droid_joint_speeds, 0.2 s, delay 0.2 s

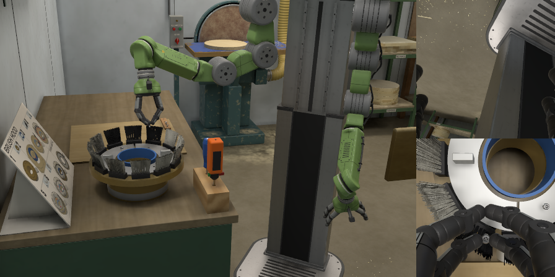R joints 45 -8 65 57 140 148 132, 444 -451 1044, 23 21 -95, 65 -76 -1, 0, tips 18 -7 146, 18 6 146, -18 11 147, -18 -11 147. L joints 7 -24 15 56 148 95 -98, 88 215 643, -53 0 -85, 36 -90 -23, 126, tips 18 74 147, 18 -74 147, -18 -74 147, -18 74 147. Torso joints 828. Base. Camera 1703 363 1577, -84 -39 -37, -43 90 2

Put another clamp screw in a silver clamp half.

[-0.07, 0.06, -0.29, 0.11, 0.23, -0.34, 0.33, 1.00, 0.000, 0.000, 0.000, 0.000, 0.000, 0.000, 0.000, 0.000, 0.000, 0.000, 0.000, 0.000, 0.00, 0.00, 0.00, 0.00, 0.00, 0.00, 0.00, 0.00, 0.000, 0.000, 0.000, 0.000, 0.000, 0.000, 0.000, 0.000, 0.000, 0.000, 0.000, 0.000, 0.000, 0.000, 0.000, 0.00]
